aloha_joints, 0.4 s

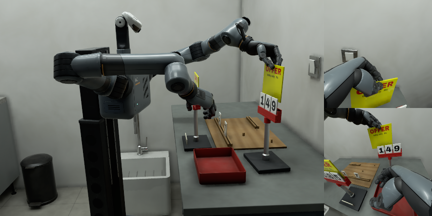R joints 70 118 -63 120 153 -56 8, 447 -274 1086, -32 64 -70, 94 31 -15, 40, tips 17 18 124, 26 75 125, 6 75 124, -15 75 121. L joints 101 31 -60 61 -119 61 -85, 712 -136 1223, 33 -65 -69, -92 -39 -7, 0, tips 17 -38 123, 24 -54 124, 6 -52 124, -13 -51 121. Torso joints 606. Base. Camera 640 -1351 1384, -28 92 -26, 96 28 -5
[1.758, 0.541, -1.046, 1.067, -2.077, 1.058, -1.487, 0.00, 0.017, -0.038, 0.123, 0.024, -0.054, 0.124, 0.006, -0.052, 0.124, -0.013, -0.051, 0.121, 1.216, 2.057, -1.107, 2.089, 2.673, -0.981, 0.132, 0.42, 0.017, 0.018, 0.124, 0.026, 0.075, 0.125, 0.006, 0.075, 0.124, -0.015, 0.075, 0.121, 0.606, 0.000, 0.000, 0.000]

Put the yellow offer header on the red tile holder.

[1.831, 0.380, -1.072, 0.906, -2.118, 1.060, -1.444, 0.00, 0.019, -0.061, 0.114, 0.023, -0.041, 0.118, 0.006, -0.045, 0.120, -0.013, -0.049, 0.120, 1.217, 2.055, -1.106, 2.090, 2.671, -0.980, 0.136, 0.41, 0.017, 0.019, 0.123, 0.026, 0.074, 0.125, 0.006, 0.074, 0.124, -0.015, 0.075, 0.121, 0.606, 0.000, 0.000, 0.000]
